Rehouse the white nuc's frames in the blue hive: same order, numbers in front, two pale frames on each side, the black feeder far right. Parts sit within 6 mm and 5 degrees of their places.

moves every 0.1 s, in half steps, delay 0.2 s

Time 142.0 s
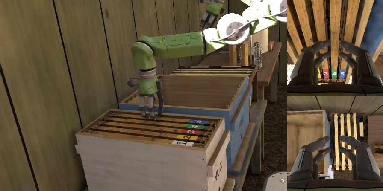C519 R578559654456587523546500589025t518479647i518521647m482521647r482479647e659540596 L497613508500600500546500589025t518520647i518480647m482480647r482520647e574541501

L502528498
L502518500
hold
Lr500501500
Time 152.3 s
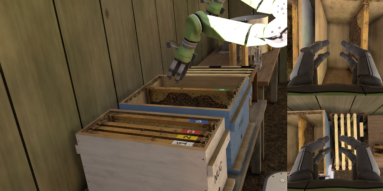C519 R578559654456587523546500589025t518479647i518521647m482521647r482479647e659540596 L525594557458588523546499589028t518522647i518478647m482478647r482522647e616550503

L454506422504506464500e415476504
L454508422502506462500e402472499
L452508422502506462500
L453508424504506462500
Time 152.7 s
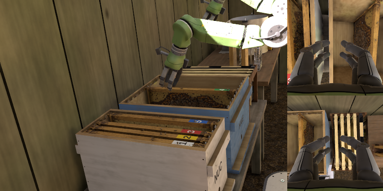C519 R578559655456587523546500589025t518479647i518521647m482521647r482479647e659540596 L516596541471592528547488587028t518522647i518478647m482478647r482522647e607548502

L461508436504506462500
L468510448502506464500
L471516453501506469500
L471524453501504476500
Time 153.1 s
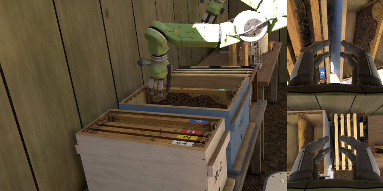C519 R578559654456587523546500589025t518479647i518521647m482521647r482479647e659540596 L507598526499595532546472584028t518522647i518478647m482478647r482522647e585539499

L476542458501502486500
L481556467
L490552481
L496534491
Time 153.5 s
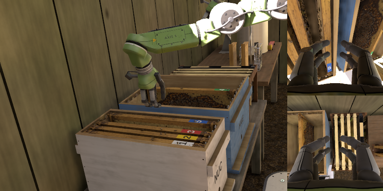C519 R578559654456587523546500589025t518479647i518521647m482521647r482479647e659540596 L501604516518592534542462582028t518522647i518478647m482478647r482522647e566531496

L500516498
hold
hold
hold
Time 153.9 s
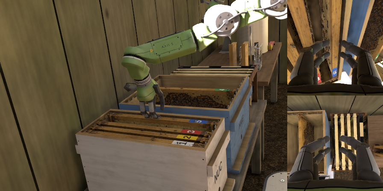C519 R578559654456587523546500589025t518479647i518521647m482521647r482479647e659540596 L500612513518592534542462582028t518522647i518478647m482478647r482522647e563532494

L503506503
L505516505
L507526508
L507530508
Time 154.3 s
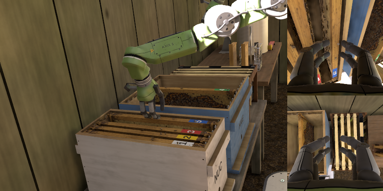C519 R578559654456587523546500589025t518479647i518521647m482521647r482479647e659540596 L500613514517593533542462582028t518522647i518478647m482478647r482522647e563532494

L506526510
L506516510
L505510505
L504508499
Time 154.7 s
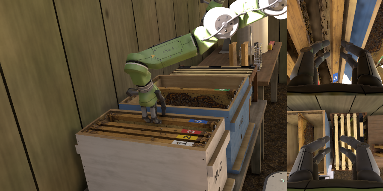C519 R578559654456587523546500589025t518479647i518521647m482521647r482479647e659540596 L501619515517593533542462582028t518522647i518478647m482478647r482522647e563534495

L503510497
L499506496
L501504496
L502504498
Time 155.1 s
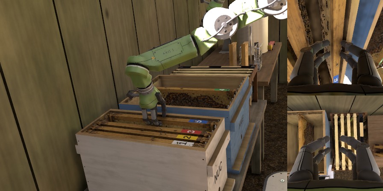C519 R578559654456587523546500589025t518479647i518521647m482521647r482479647e659540596 L501621515517593534543462582027t518522647i518478647m482478647r482522646e562534495

Lt500499500
Lr500498500
Lt500497500i500503500m500503500r500497500
Lt500494500i500506500m500505500r500495500
Lm500505500
Lt500493500i500506500m500505500r500494500
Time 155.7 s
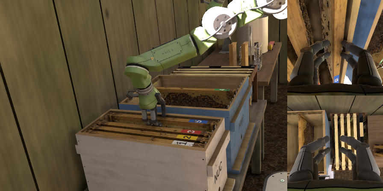C519 R578559654456587523546500589025t518479647i518521647m482521647r482479647e659540596 L500621515517593534543462582027t518522647i518479647m482479647r482523647e561533495

Lt500493499i500506500m500505500r500494500
Lt500492499i500506500m500505500r500494500
Lt500492499i500506500m500505500r500493500
Lt500492499i500501499m500506500r500492499
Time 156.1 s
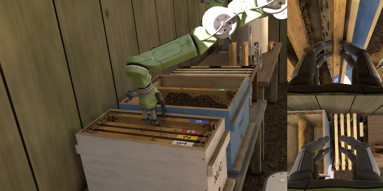C519 R579559655456587523546500589025t518479647i518521647m482521647r482479647e659540596 L500620515517593534543462582017t518519648i518486647m482485647r482521647e561533495

Lt500497499m500501500r500491499
Lt500497498m500500499r500491498
Lt500489496i500510497m500511496r500488496
Lt500478491i500526488m500527487r500472487
Lt500468483i500538476m500539475r500458475
Lt500465480i500540472m500541471r500454471
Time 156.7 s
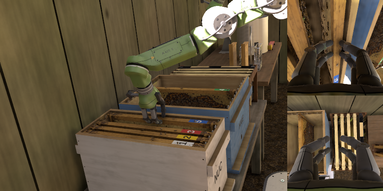C519 R579559655456587523546500589025t518479647i518521647m482521647r482479647e659540596 L500620515517592534543462582013t518517648i518488647m482488647r482520648e561533495

Li500539473m500540472
Li500540472m500541471
hold
L505498497
L505486497e514510503
L503468497
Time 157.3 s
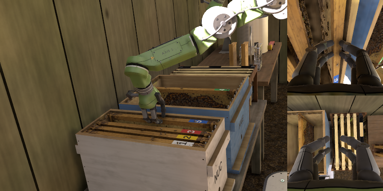C519 R578559655456587523546500589025t518479647i518521647m482521647r482479647e659540596 L500620515517592534542462582011t518517648i518490646m482490647r482520648e561533495

L502448498
L498428498
L497420493
L492450482
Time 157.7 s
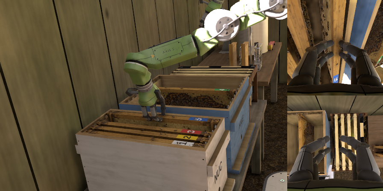C519 R577559654456587523546500589025t518479647i518521647m482521647r482479647e659540596 L501616515518593533542462583011t518516648i518489646m482489647r482519648e564535495

L487486475
L490520479
L494526490
L498520498
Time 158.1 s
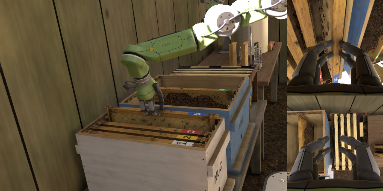C519 R578559654456587523546500589025t518479647i518521647m482521647r482479647e659540596 L499611511517593533542463583011t518516648i518489646m482489647r482519648e563532494

L502508500
L504494501
hold
hold
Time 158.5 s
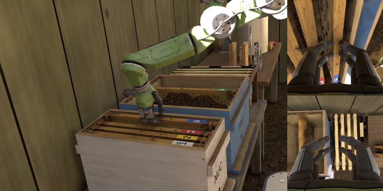C519 R578559654456587523546500589025t518479647i518521647m482521647r482479647e659540596 L498617511517593533542463583011t518516648i518489646m482489647r482519648e561532493

hold
L503500503500500502500t500466481i500540473m500541472r500456472
L505498503497500503500t500475486i500529482m500530481r500465480
L507496506493500505500t500493495i500506495m500506495r500486493
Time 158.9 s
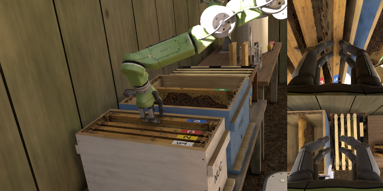C519 R578559654456587523546500589025t518479647i518521647m482521647r482479647e659540596 L498617511517593533542463583011t518517648i518489646m482489647r482519648e560532493

L507494506489500506500t500506499i500489500m500489500r500503498
L507492506481500512500t500509499i500486500m500486500r500506498
L509490506474500515500t500510501i500486501m500486501r500507500
L514496509468500515500t500504500i500493500m500493500r500505500
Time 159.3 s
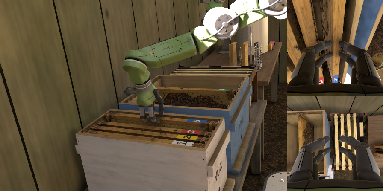C519 R578559654456587523546500589025t518479647i518521647m482521647r482479647e659540596 L498617511514595527543470585018t518518646i518484646m482484646r482519646e563534495

L510496510467500517500i500499500m500499500r500501500
L508504508474500515500
L505506505482500508500
L504510501491500504500
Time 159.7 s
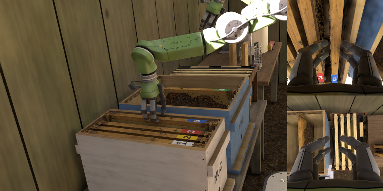C519 R578559654456587523546500589025t518479647i518521647m482521647r482479647e659540596 L500616513503600506546494589034t518525646i518475646m482475646r482525646e573540501

L502508500
hold
hold
hold
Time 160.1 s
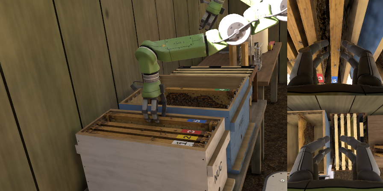C519 R578559654456587523546500589025t518479647i518521647m482521647r482479647e659540596 L500618513500600500546500589034t518525646i518475646m482475646r482525646e576542503

hold
hold
hold
hold
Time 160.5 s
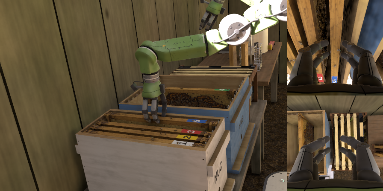C519 R578559654456587523546500589025t518479647i518521647m482521647r482479647e659540596 L500618513500600500546500589034t518525646i518475646m482475646r482525646e576542503

Lt500496500i500504500m500505500r500496500
hold
Lt500496500i500504500m500505500r500496500
Lt500496500i500504500m500505500r500496500
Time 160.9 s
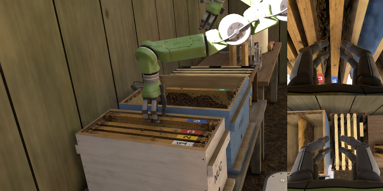C519 R578559654456587523546500589025t518479647i518521647m482521647r482479647e659540596 L500618513500600500546500589030t518523646i518477646m482478646r482523646e576542503

Lt500496500i500504500m500505500r500496500
Lt500501500i500501500m500499500r500501500
Lt500490496i500515494m500516493r500485494
Lt500478490i500530485m500532484r500469485
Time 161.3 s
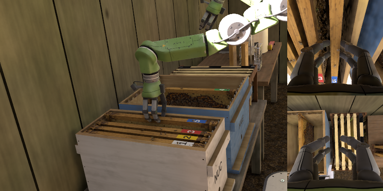C519 R578559654456587523546500589025t518479647i518521647m482521647r482479647e659540596 L500618513500600500546500589024t518520647i518480647m482480647r482520647e576542503

Lt500470484i500539477m500541475r500459476
L502498500t500471485m500540476
Lt500472486r500461478
hold
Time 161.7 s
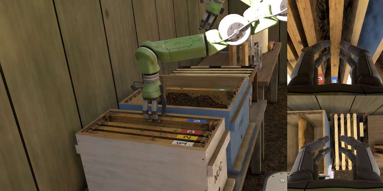C519 R578559654456587523546500589025t518479647i518521647m482521647r482479647e659540596 L500618513500600500546500589020t518518645i518482645m482482646r482518645e576542503

L502492500r500462478
L500484500
L500472500
L500452500e500492500
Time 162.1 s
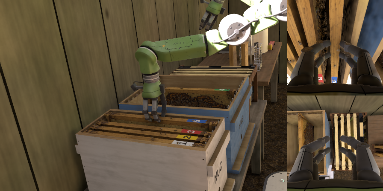C519 R578559654456587523546500589025t518479647i518521647m482521647r482479647e659540596 L500618513500600500546500589020t518518645i518482645m482482646r482518645e576542503

L498440502e500490502
L500444502
L502450502
L502464502
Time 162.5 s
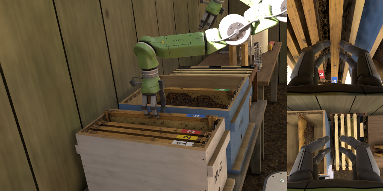C519 R578559654456587523546500589025t518479647i518521647m482521647r482479647e659540596 L500613513500600500546500589020t518518646i518482645m482482646r482518645e577542503

hold
hold
hold
hold
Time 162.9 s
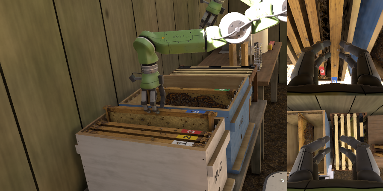C519 R578559654456587523546500589025t518479647i518521647m482521647r482479647e659540596 L500609513500600500546500589020t518518646i518482645m482482646r482518646e577540503

L504480501
L504472501
L504452501
L504432501
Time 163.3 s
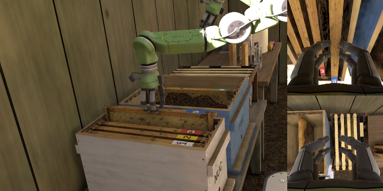C519 R578559654456587523546500589025t518479647i518521647m482521647r482479647e659540596 L499609513500600500546500589020t518518646i518482645m482482646r482518646e577540503

L502406500
L504388501
L504374501
L506372501
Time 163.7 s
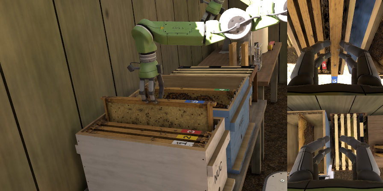C519 R578559654456587523546500589025t518479647i518521647m482521647r482479647e659540596 L499596513500600500546500589020t518518646i518482645m482482646r482518646e577537503

L504372501
L504374501e485440505
Re497502503 L505382503e485444505
L507398506
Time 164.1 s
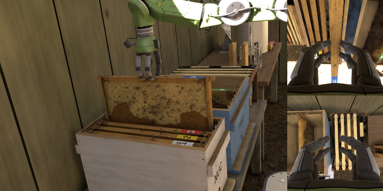C519 R578559654456587523546500589025t518479647i518521647m482521647r482479647e659540596 L500573513500600500546500589020t518518646i518482645m482482646r482518646e576526503

L510422512
L514448519
L520470529
L526482541
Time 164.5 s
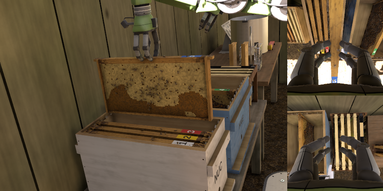C519 R578559654456587523546500589025t518479647i518521647m482521647r482479647e659540596 L500557514500600500546500589020t518518646i518482645m482482646r482518646e575516504

L533486554
L539486566
L547486576
L551488583
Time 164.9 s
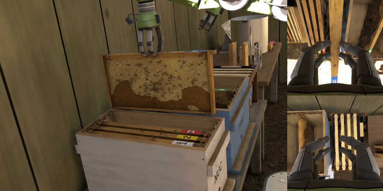C519 R578559654456587523546500589025t518479647i518521647m482521647r482479647e659540596 L505556523500600500546500589020t518518646i518482645m482482646r482518646e577514507

L554486590
L557486596
L558486599e518496539
L556486598
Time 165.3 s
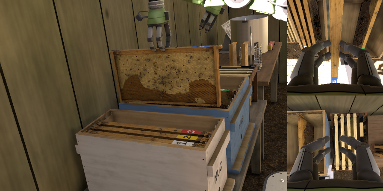C519 R578559654456587523546500589025t518479647i518521647m482521647r482479647e659540596 L514556541500600500546500589020t518518646i518482645m482482646r482518646e584513513

L557488596
L557486596
L559488597
L557486596
